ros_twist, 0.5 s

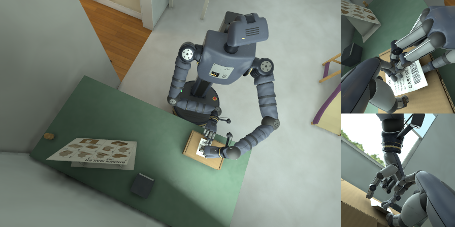R 527 35 901, 87 -17 -47, 46 -9 88, 49, tips 15 11 124, 24 75 126, 7 75 126, -10 40 65, -22 40 58. L 581 49 877, 0 7 -100, -7 99 7, 40, tips 15 -19 124, 23 -73 125, 6 -74 125, -10 -40 66, -21 -39 59. Base. Camera 719 -231 1981, -29 -1 -96, -22 97 5

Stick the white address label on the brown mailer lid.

right_twist: {linear: {x: -0.019, y: 0.004, z: 0.007}, angular: {x: 0.00, y: 0.00, z: 0.00}}
right_gripper: {position: 0.047}
right_thumb: {thumb_x: -0.002, thumb_y: 0.014, thumb_z: 0.003}
right_index: {index_x: 0.000, index_y: 0.000, index_z: 0.000}
right_middle: {middle_x: 0.000, middle_y: 0.000, middle_z: 0.000}
right_ring: {ring_x: 0.000, ring_y: 0.000, ring_z: 0.000}
right_little: {little_x: 0.001, little_y: -0.003, little_z: 0.003}
left_twist: {linear: {x: 0.000, y: 0.000, z: 0.000}, angular: {x: 0.00, y: 0.00, z: 0.00}}
left_gripper: {position: 0.045}
left_thumb: {thumb_x: 0.000, thumb_y: 0.000, thumb_z: 0.000}
left_index: {index_x: 0.000, index_y: -0.003, index_z: -0.002}
left_middle: {middle_x: 0.002, middle_y: -0.002, middle_z: 0.000}
left_ring: {ring_x: 0.000, ring_y: 0.000, ring_z: 0.000}
left_little: {little_x: 0.000, little_y: 0.000, little_z: 0.000}
cmd_vel: {linear: {x: 0.000, y: 0.000}, angular: {z: 0.000}}
